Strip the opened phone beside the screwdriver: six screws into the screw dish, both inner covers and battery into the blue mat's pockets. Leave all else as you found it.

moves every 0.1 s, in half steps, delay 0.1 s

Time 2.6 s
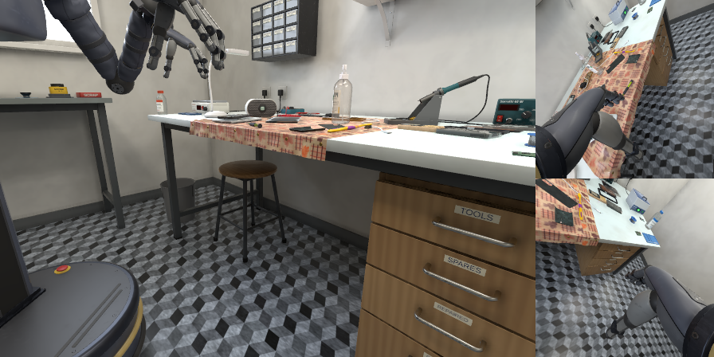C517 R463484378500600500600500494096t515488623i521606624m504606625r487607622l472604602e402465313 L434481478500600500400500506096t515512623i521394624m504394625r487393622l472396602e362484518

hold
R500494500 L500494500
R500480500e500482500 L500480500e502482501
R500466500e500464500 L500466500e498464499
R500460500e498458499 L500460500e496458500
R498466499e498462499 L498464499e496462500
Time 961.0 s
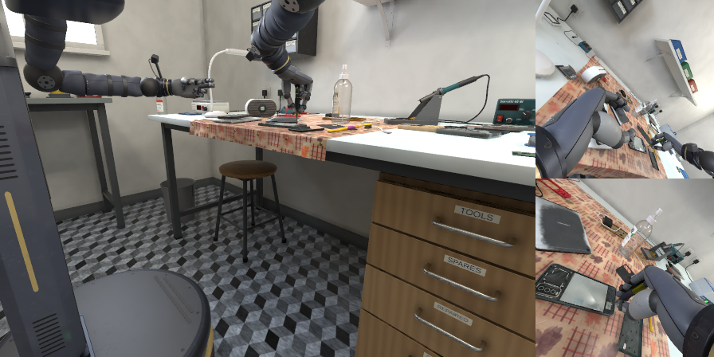C517 R521508468511599511578485561003t515537624i524555625m506554625r490542556l478542551e512455369 L442486520585500447447500415035t515478624i524428625m506428625r490460566l478461559e330483471

R500516496497456501500
R502516497497456501500
R503516495498458503500t501512496i498492497m500495498
R502518494498458503500t501514495i497491497m500494497
R500518496499456502500e517462492
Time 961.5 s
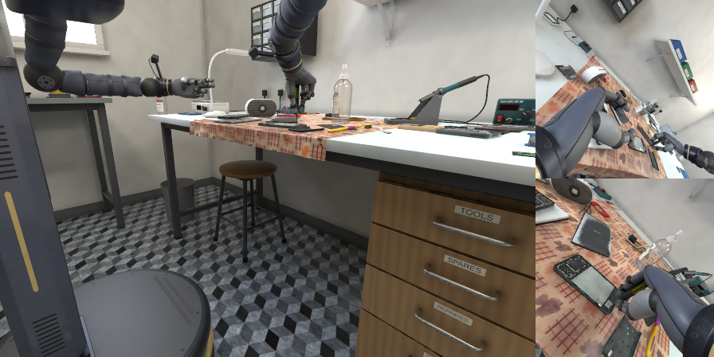C517 R521508468506599513548485587003t515537624i525555625m506555625r489543556l478542551e515448362 L442486520585500447447500415035t515478624i524428625m506428625r490460566l478461559e330483471

R500518496497456501500t501514495i497490497m499493497
R500518496496458502500
R500518496498458503500t501513496i498491497
R503518495499460502500t502511497m500494498
R503518495497464501500t502509497i498493497m501495498e509474520
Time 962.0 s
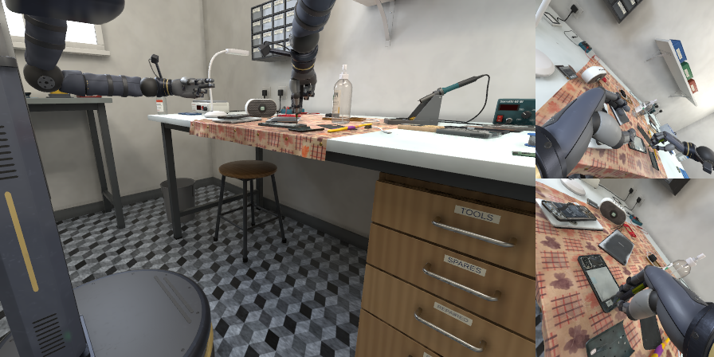C517 R521508468500599515510485598002t514537624i524554626m505554625r489543556l478542551e520436362 L442486520585500447447500415035t515478624i524428625m506428625r490460566l478461559e330483471

R503518495497464501500t502508497i498494497m501496498e500502512
R503518495497462501500t501506498i499495498m501498499
R503518495497462501500t501505499i499495498m500498499
R502518497497462501500t501508498i498493498m500496499r500500501
R502518497497464501500t501510497i498492497m500495498
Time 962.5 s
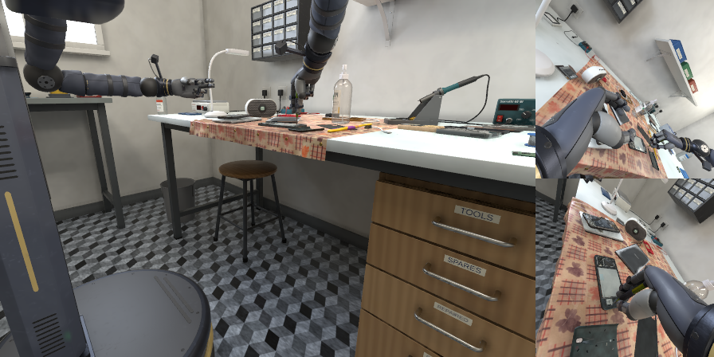C517 R522508468496599514476485596003t515536624i524555625m506555625r489543556l478542551e521435365 L441486520585500447447500415035t515478624i524428625m506428625r490460566l478461559e330483471

R502518497497468501500t501509497i498493497
R499518497497472501500t501507498m500496498r500501499
R500516496497476501500t501505498i498495498m500497498
R500516496497480501500m500497499
R500516496497484501500t501507498
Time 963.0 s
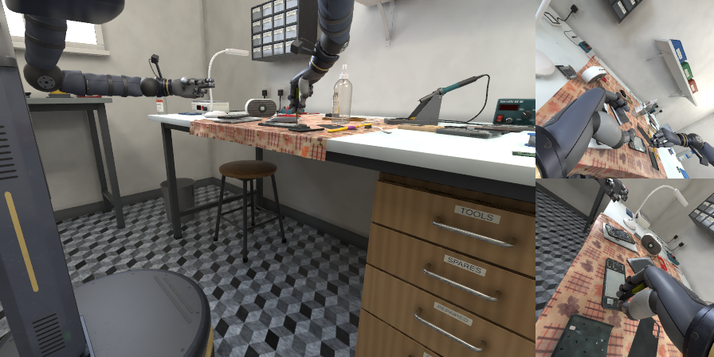C517 R522508468492599512452486586003t515536624i524554625m506555625r490543556l478542551e519440370 L442486520585500447447500415035t515478624i524428625m506428625r490460566l478461559e330483471

Rt501511497i498493497m499495498
Rt502513496i498491497m499494497
Ri498492497
Rt502511496
Rt502510497
Rt502509498m500495498
Rt501507498i498495498m500496498
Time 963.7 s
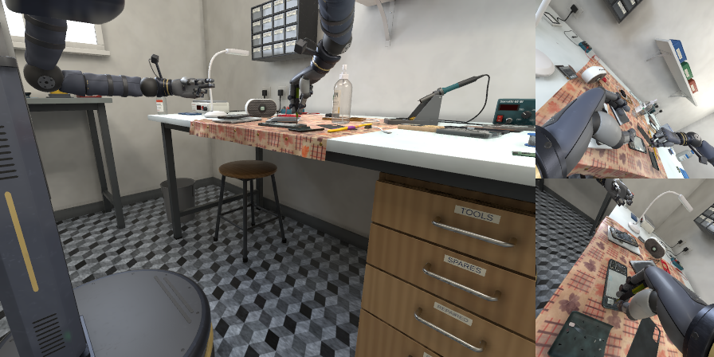C517 R522508468491599512447486584003t515536624i524554625m505554625r490543556l478542551e519441372 L442486520585500447447500415035t515478624i524428625m506428625r490460566l478461559e330483471

Rt500503499i499498499m500499499
Rt500500499i500501500m500501500
Rt500498500i500502500m500502500
Rt500497500i500503500m500503500
Rt500496500i500504500m500504500
Rt501493500i500510500m500510500r500500503l500500502
Rt501495500m501510500r500498506l500499504
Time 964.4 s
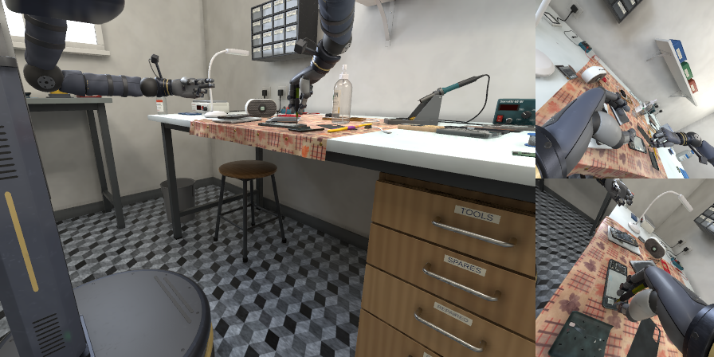C517 R522508467491599512447486584010t514533624i524558625m505558625r490543556l478542551e519441372 L442486520585500447447500415035t515478624i524428625m506428625r490460566l478461559e330483471

Ri499506500m501506500r501496505
Rr500498505l501498505
Rr500501503
R501516498498516499500r500501503
R499518497498536499500r500500502l500500502e505488470
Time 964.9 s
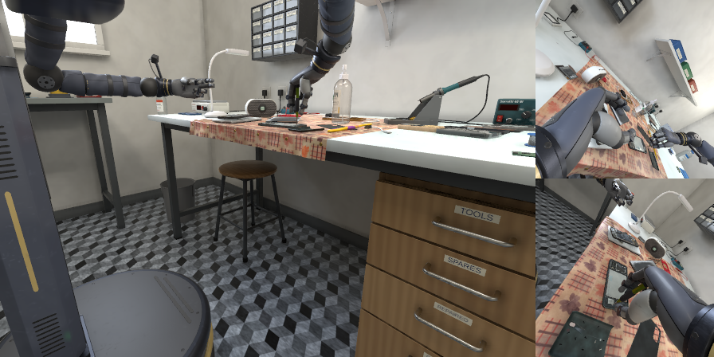C517 R522508467491599511447486584023t515528624i523566625m506566625r490541563l478540557e519441372 L442486520585500447447500415035t515478624i524428625m506428625r490460566l478461559e330483471

R499518494498542499500e508478469
R499518494497542501500r500499501e509472479
R500518496497540501500l501500501e511464490
R500518496498540499500r500500501e511460498
R499518494499538502500e507472500
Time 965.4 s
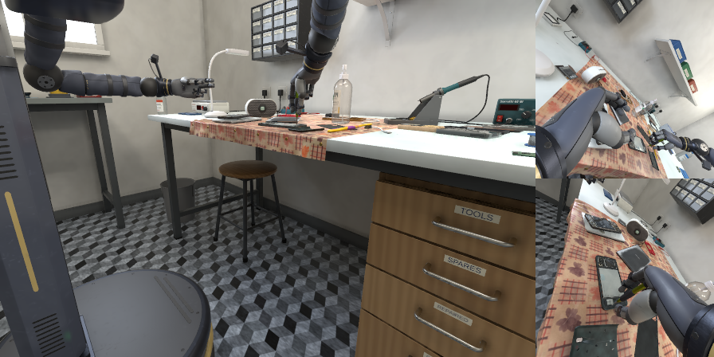C517 R521508468496599513481486597023t515528624i523566625m506566625r490540565l478539559e521433366 L441486519585500447447500415035t515478624i524428625m506428625r490460566l478461559e330483471

R493518496499532502500e500500493
R495518497497532501500e491534485
R499518497497532501500e484556478
R502518497497534501500e479562477
R500518496497548501500e474570485
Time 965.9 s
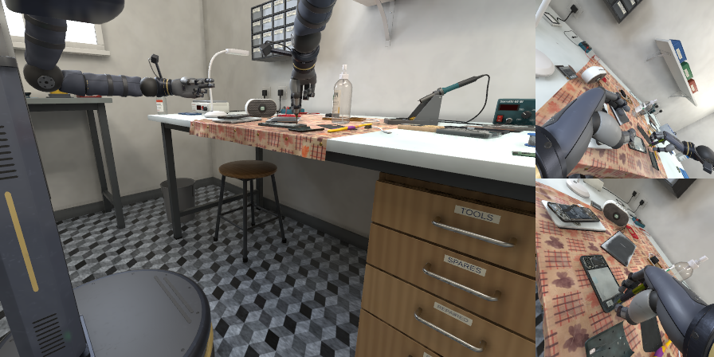C517 R521508468500599514513486598023t515528624i523566625m506566625r490540566l479539560e521435363 L441486520585500447447500415035t515478624i524428625m506428625r490460566l478461559e330483471

R499518497497566501500e469576497
R498518499498578499500e468574517
R500518500498582499500e468566539
R499518502500584500500e466560557
R499518502499584502500e464554570
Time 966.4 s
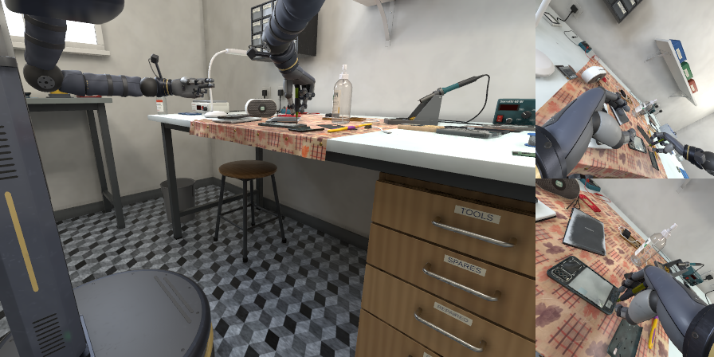C517 R521508468508599512567486573023t515528624i523566625m506566625r490540566l479539560e514452365 L441486519585500447447500415035t515478624i524428625m506428625r490460566l478461559e330483471

R499518502497584501500e461548582
R499518502497584501500e457542589
R499516502497574501500
R497516501497558501500
R498516499497536501500
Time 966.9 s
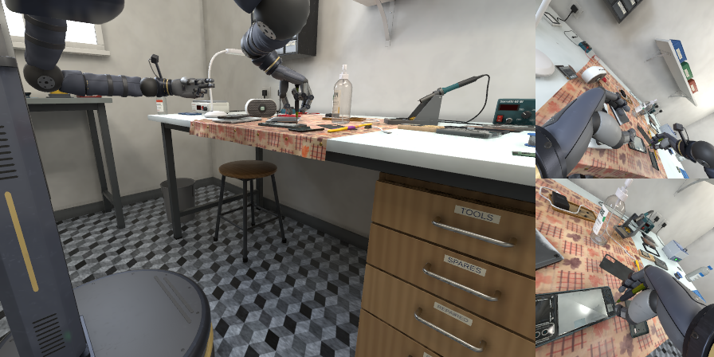C517 R521508469514599504599486507023t515528624i523566625m506566625r490540566l479539560e504463385 L441486520585500447447500415035t515478624i524428625m506428625r490460566l478461559e330483471

R499516497497516501500
hold
hold
hold
hold
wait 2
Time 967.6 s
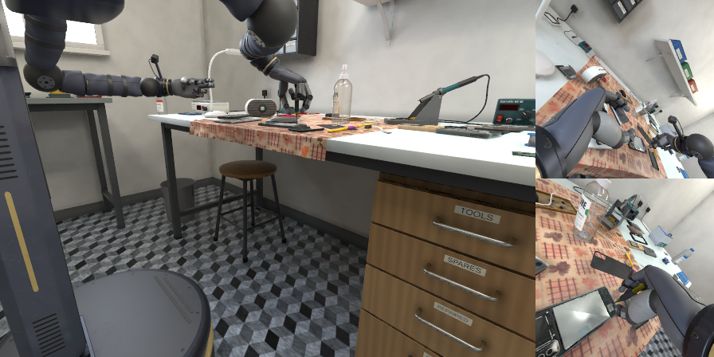C517 R520508469515599501598485490023t515528624i523566625m506566625r490540566l479539560e501465391 L441486520585500447447500415035t515478624i524428625m506428625r490460566l478461559e330483471

Rt500504500i500495500m500496500
hold
Ri500495500m500496500
Rt500503501i500495500m500496501
Ri500495500m500496501
Rt500504500i500495500m500495500
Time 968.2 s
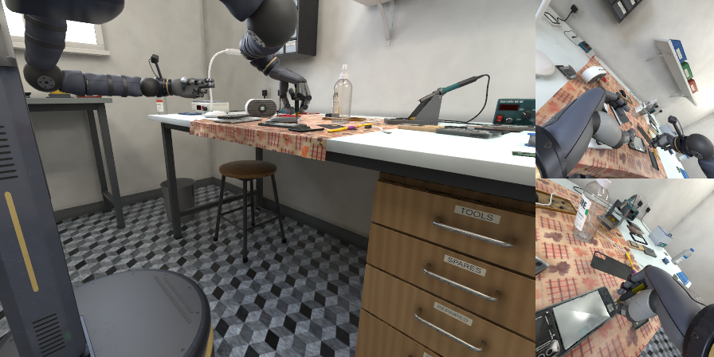C517 R520508469515599501598485490013t515532625i523559626m506561626r490540566l479539560e501465391 L441486520585500447447500415035t515478624i524428625m506428625r490460566l478461559e330483471

Rt500502499i500499499m500499499
Rt500506498i500497499m500498499r500500499l500500499
Rt501512496i499494497m500495497r500500497l500500497
Rt502518493i498491496m499492496
R501516498499498502500i498491496m499492496r500500497
R501516498499492502500t502517494i498491497r500500497l501500498
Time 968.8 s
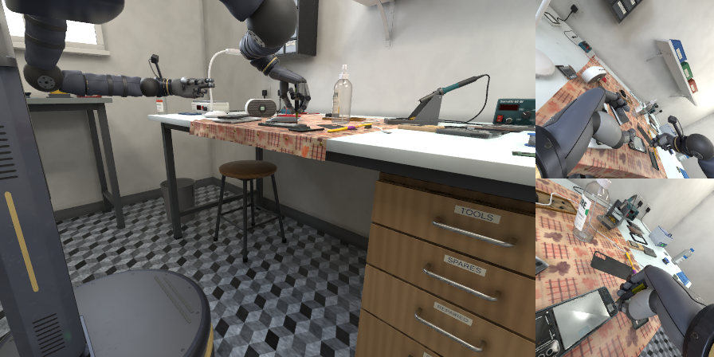C517 R520508469515599501598485490004t515537624i524556625m506557624r490540564l479540557e501465391 L441486520585500447447500415035t515478624i524428625m506428625r490460566l478461559e330483471

R502516497499486502500l501501498
R502516497499482502500r500500497l501501498
R500516496497478501500r500500497l500500498
R500516496497472501500
R502516497498468503500r500501497l500500498e518490464
